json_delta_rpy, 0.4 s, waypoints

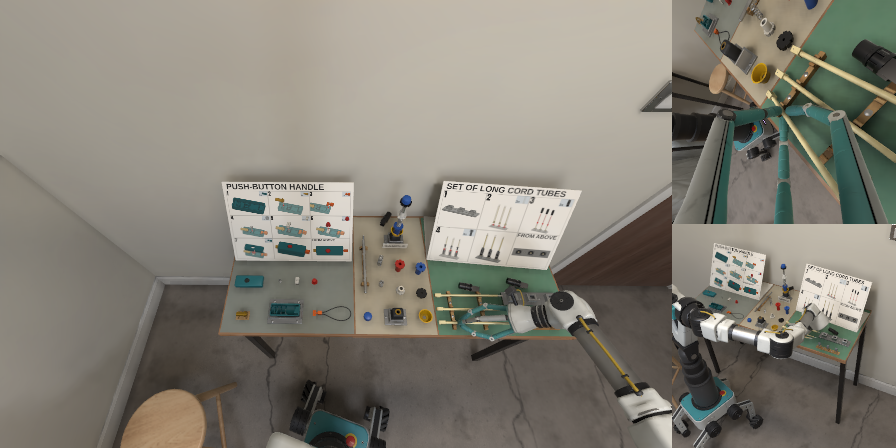R 509 -281 26, -12 70 -70, 31 -64 -70, 6, tips 0 -10 199, 8 5 199, -8 4 199. Base. Camera 143 12 1013, 51 17 -84, 32 -95 -1

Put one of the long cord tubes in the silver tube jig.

{"arm": {"position": {"x": -0.1, "y": 0.1, "z": 43.7}, "rotation": {"roll": 0.0, "pitch": 0.3, "yaw": -0.9}, "grip": 0.00, "thumb": {"thumb_x": 0.0, "thumb_y": 2.2, "thumb_z": -1.1}, "index": {"index_x": -4.4, "index_y": -2.2, "index_z": -1.9}, "middle": {"middle_x": 4.0, "middle_y": -1.0, "middle_z": -1.0}}, "base": {"forward": 0.0, "left": -0.4, "turn_left": 0.0}}
